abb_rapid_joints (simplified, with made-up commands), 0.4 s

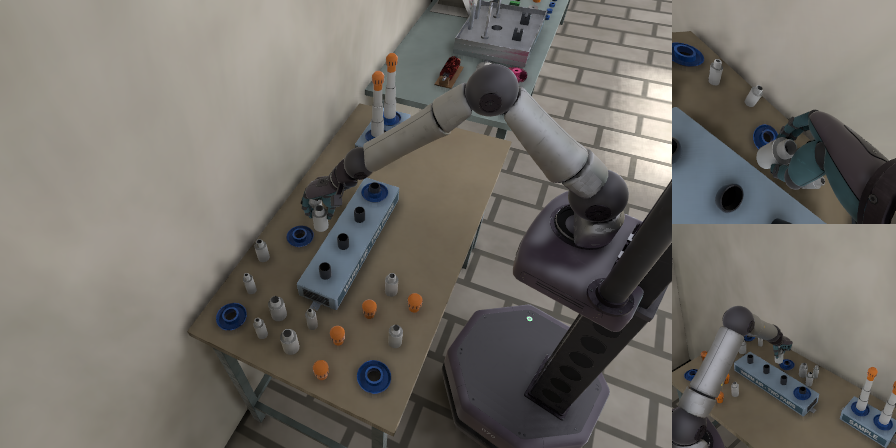R joints -21 50 5 81 -25 13 25, 648 281 893, 1 0 -100, 93 36 1, 32, tips 15 23 124, 25 70 125, 8 69 125, -10 42 56, -22 41 51. Torso joints 687. Base. Camera 15 886 1884, 44 -47 -77, -77 -64 -6
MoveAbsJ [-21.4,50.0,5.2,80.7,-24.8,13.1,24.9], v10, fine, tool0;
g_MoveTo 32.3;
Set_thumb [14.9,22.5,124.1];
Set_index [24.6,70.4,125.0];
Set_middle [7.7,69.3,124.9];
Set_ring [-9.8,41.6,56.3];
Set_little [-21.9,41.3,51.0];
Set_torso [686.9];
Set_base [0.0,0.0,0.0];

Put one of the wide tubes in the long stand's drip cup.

MoveAbsJ [-13.6,40.6,3.1,93.2,-23.1,9.7,24.5], v300, fine, tool0;
g_MoveTo 17.6;
Set_thumb [20.1,67.2,103.9];
Set_index [21.0,46.5,117.0];
Set_middle [5.7,47.0,115.6];
Set_ring [-10.8,43.6,55.3];
Set_little [-21.3,40.7,51.4];
